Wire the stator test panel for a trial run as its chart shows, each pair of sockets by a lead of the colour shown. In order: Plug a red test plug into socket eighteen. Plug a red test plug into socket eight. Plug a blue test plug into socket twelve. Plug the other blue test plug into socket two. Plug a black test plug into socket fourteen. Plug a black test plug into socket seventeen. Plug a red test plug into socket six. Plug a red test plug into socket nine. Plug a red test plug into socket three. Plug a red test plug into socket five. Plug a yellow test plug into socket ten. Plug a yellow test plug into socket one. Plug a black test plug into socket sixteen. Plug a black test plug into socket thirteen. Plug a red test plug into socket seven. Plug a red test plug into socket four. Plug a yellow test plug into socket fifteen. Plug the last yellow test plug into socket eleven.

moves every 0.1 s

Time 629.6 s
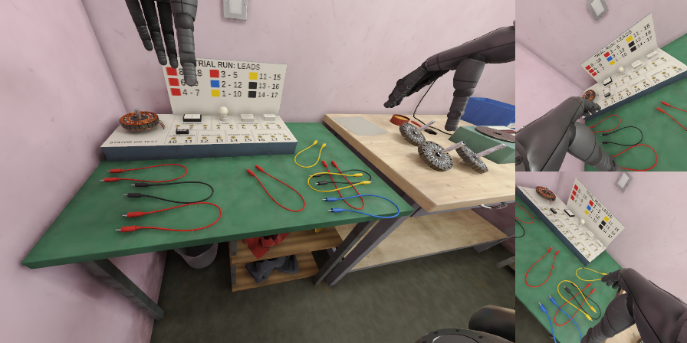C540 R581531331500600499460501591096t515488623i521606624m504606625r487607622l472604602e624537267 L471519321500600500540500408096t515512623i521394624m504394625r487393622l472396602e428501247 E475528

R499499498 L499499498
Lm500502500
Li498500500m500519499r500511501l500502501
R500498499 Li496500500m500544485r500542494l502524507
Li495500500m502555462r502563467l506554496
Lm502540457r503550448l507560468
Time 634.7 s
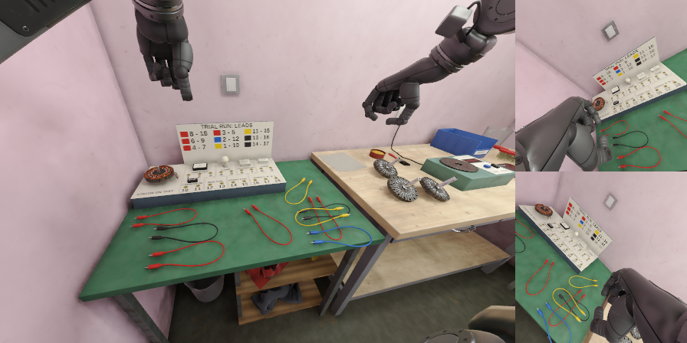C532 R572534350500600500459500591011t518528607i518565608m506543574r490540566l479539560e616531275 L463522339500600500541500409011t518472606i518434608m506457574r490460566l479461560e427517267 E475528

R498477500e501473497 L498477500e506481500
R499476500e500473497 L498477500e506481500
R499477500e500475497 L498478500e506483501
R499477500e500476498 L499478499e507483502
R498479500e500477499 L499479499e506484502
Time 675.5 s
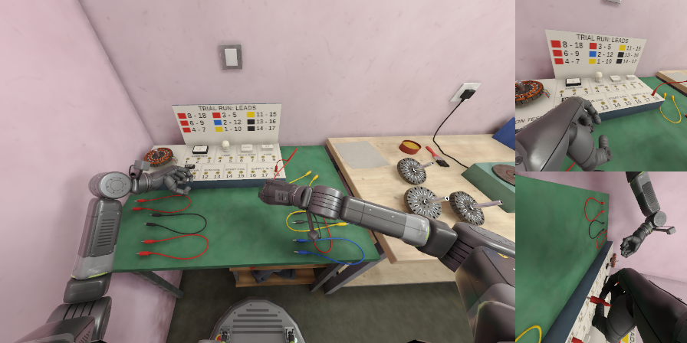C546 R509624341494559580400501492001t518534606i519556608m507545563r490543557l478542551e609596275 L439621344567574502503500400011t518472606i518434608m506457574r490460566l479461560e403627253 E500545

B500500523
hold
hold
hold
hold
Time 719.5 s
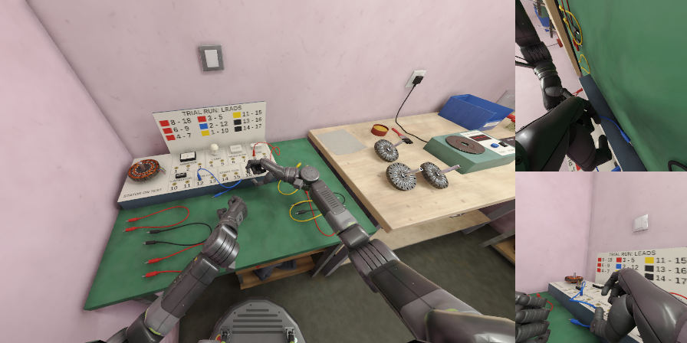C546 R488627359415552491453433558012t517528606i518565607m506544574r490540566l478539559e568621280 L469641336445540573417486445011t517471606i518434608m506457574r490460566l479461560e423638237 E500545

R491505502506493506500
R497503500503497502500
hold
R500500500
R500500500
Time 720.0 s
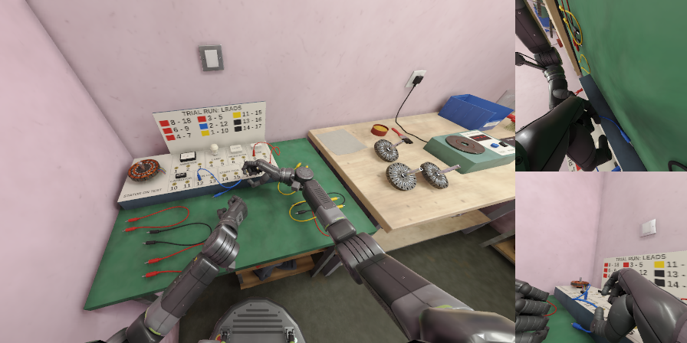C546 R485629360413548488453427550012t517528606i518565607m506544574r490540566l478539559e562620284 L469641336445540573417486445011t517471606i518434608m506457574r490460566l479461560e423638237 E500545

hold
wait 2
R496502498t500502500i500499500
R492504498i500498499m500500499r500500499
R489506497i500499500m499500500r499500500
R488505497i500498500m499500500r500500499
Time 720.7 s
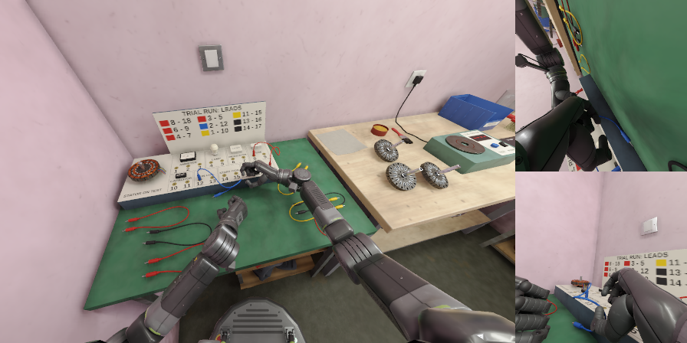C546 R482630359413548488453428550009t517530606i518564607m506543574r490540566l478539559e560620283 L469641336445540573417486445011t517471606i518434608m506457574r490460566l479461560e423638237 E500545

R488506497i500500501m500500501r500500501
R489505497
R493503498
hold
hold
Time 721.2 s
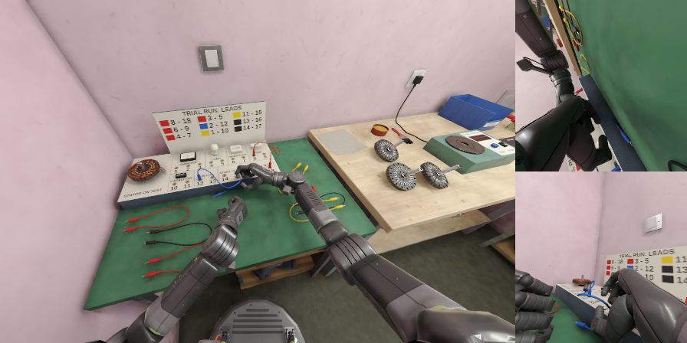C546 R478633358413548488453428550009t517530606i518564608m506543574r490540567l478539559e557620283 L469641336445540573417486445011t517471606i518434608m506457574r490460566l479461560e423638237 E500545

Rt500502500i500497500
Rt500505500i500495500
Ri501495500
Ri501495500
Ri501495500
Rt500501500i500495500
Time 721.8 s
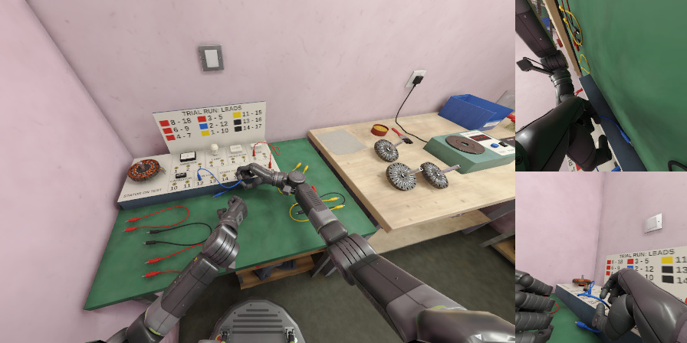C546 R478633358413548488453428550000t517535606i519557608m506543574r490540567l478539559e557620283 L469641336445540573417486445011t517471606i518434608m506457574r490460566l479461560e423638237 E500545

Rt500502500i500495499
Rt500503500i500495499
Rt501503500i501495499
Rt501503500i501495499
Rt500504500i501495498
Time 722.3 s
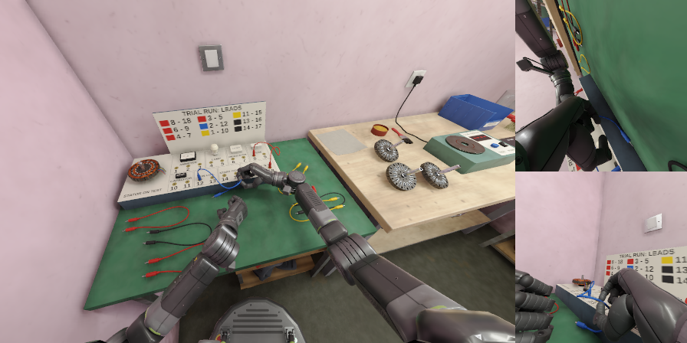C546 R478633358413548488453428550000t517537607i519552609m506543574r490540567l478539559e557620283 L469641336445540573417486445011t517471606i518434608m506457574r490460566l479461560e423638237 E500545

Rt500500499i500499499
Rt500503498i500496497m500500499r500500499
Rt501506497i501494496m500500497r500500497l501500498
Rt501508496i502492495
Rm500500497r500500497l501501497
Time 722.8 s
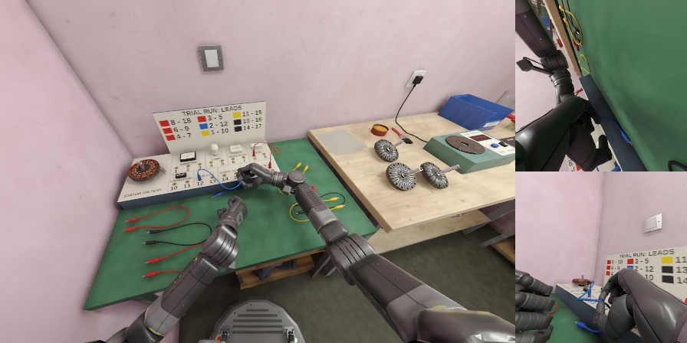C546 R478633358413548488453428550000t518538606i520552608m506543572r490540564l479539558e557620283 L469641336445540573417486445011t517471606i518434608m506457574r490460566l479461560e423638237 E500545

Ri501493496m500500497r500500497
Rt500506497m500500497r500500497l501500498
Rm500500497r500500497l500500498
Rm500500497r500500497l500500498
Rm500500497l500500498
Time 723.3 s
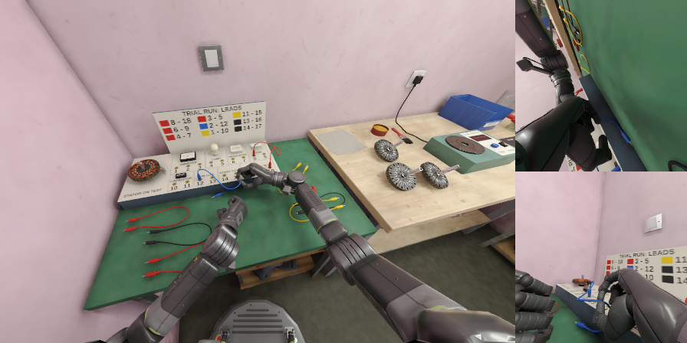C546 R478633358413548488453428550000t518538606i522551608m506544567r490540560l479540554e557620283 L469641336445540573417486445011t517471606i518434608m506457574r490460566l479461560e423638237 E500545

Rm500500497r500501497l500501498
Rm500500497l500501498
Rm500501498
Rr500501499l500501499
Rm500501499
Rr499501499
Rr499501499
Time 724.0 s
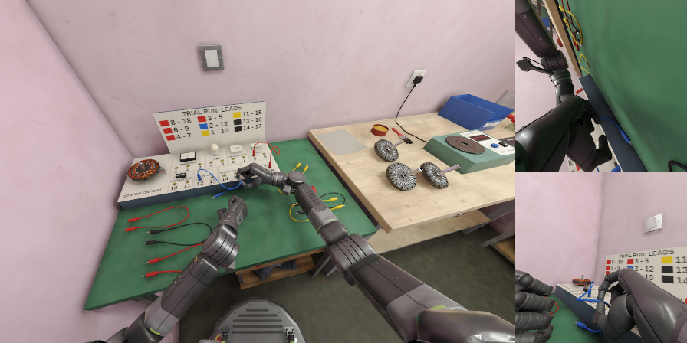C546 R478633358413548488453428550000t518538606i522551608m506545563r490542556l478542551e557620283 L469641336445540573417486445011t517471606i518434608m506457574r490460566l479461560e423638237 E500545

R499498499497501499500
R499494498491504498500r500501499
R498489497487506496500e519503494
R496483495485507496500e523500496
R493478493484507497500e524497499
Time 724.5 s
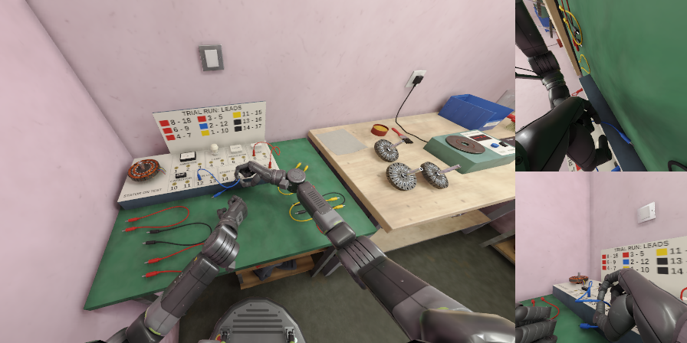C546 R477628357415550486454441566000t518538606i522551608m506545563r490543556l478542551e563621282 L469641336445540573417486445011t517471606i518434608m506457574r490460566l479461560e423638237 E500545

R489474491483508498500
R487472490483508498500
R485471490483507499500
R484472491483507499500
R483473491482507500500
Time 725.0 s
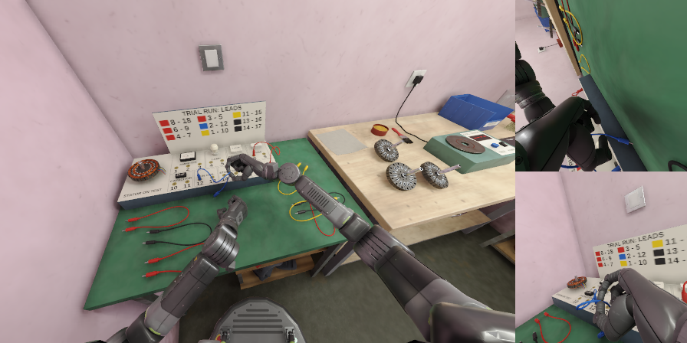C546 R470615353414548483462464585000t518538606i522551608m506545563r490543556l478542551e573615285 L469640336445540573417486445011t517471606i518434608m506457574r490460566l479461560e423638237 E500545

R482474491482507500500
R480475490482507501500
R480477491482507501500
R481480491482507502500
R484482493483508503500
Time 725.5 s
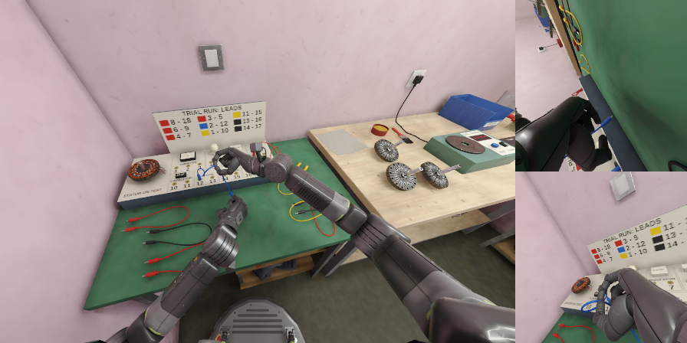C546 R460604348411541479473490596000t518538606i522551608m506545563r490543556l478542551e572610291 L469640336445540573417486445011t517471606i518434608m506457574r490460566l479461560e423638237 E500545

R489487495483508503500
R493492497487506502500
R495494497
R497496498498501501500
hold
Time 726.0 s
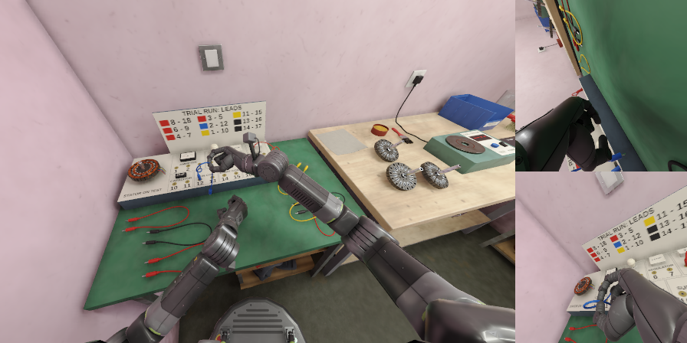C546 R457600347408535480480504598000t518538606i522551608m506545563r490543556l478542551e566612291 L469640336445540573417486445011t517471606i518434608m506457574r490460566l479461560e423638237 E500545

hold
hold
hold
hold
hold
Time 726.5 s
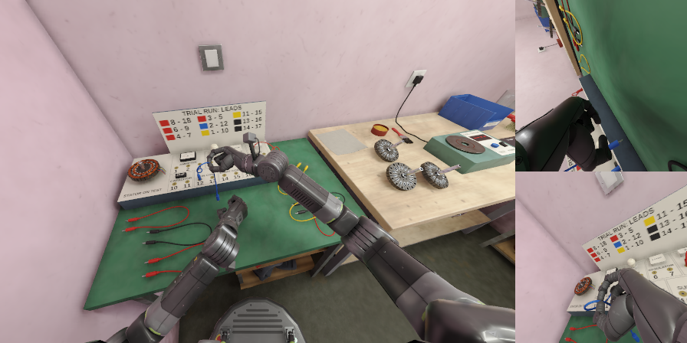C546 R457600347408535480480504598000t518538606i522551608m506545563r490543556l478542551e566612290 L469640336445540573417486445011t517471606i518434608m506457574r490460566l479461560e423638237 E500545

hold
hold
hold
hold
hold
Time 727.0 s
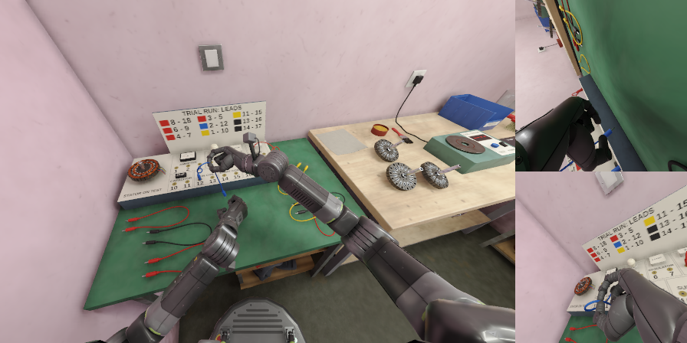C546 R457600347408535480480504598000t518538606i522551608m506545563r490543556l478542551e566612290 L469640336445540573417486445011t517471606i518434608m506457574r490460566l479461560e423638237 E500545

hold
hold
hold
hold
hold
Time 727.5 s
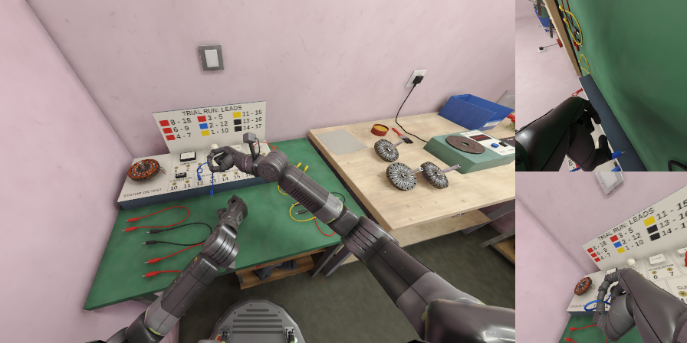C546 R457600347408535480480504598000t518538606i522551608m506545563r490543556l478542551e566612290 L469640336445540573417486445011t517471606i518434608m506457574r490460566l479461560e423638237 E500545

hold
hold
hold
hold
hold
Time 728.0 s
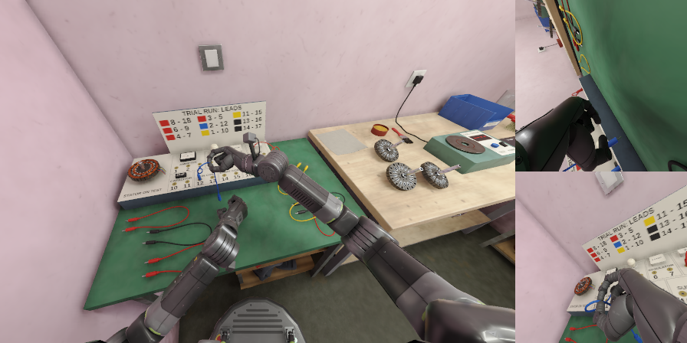C546 R457600347408535480480504598000t518538606i522551608m506545563r490543556l478542551e566612290 L469640336445540573417486445011t517471606i518434608m506457574r490460566l479461560e423638237 E500545

hold
hold
hold
hold
hold
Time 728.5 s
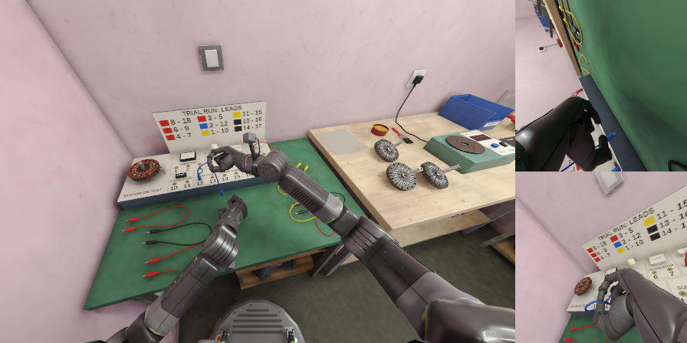C546 R457600347408535480480504598000t518538606i522551608m506545563r490543556l478542551e566612290 L469640336445540573417486445011t517471606i518434608m506457574r490460566l479461560e423638237 E500545

hold
hold
hold
hold
hold
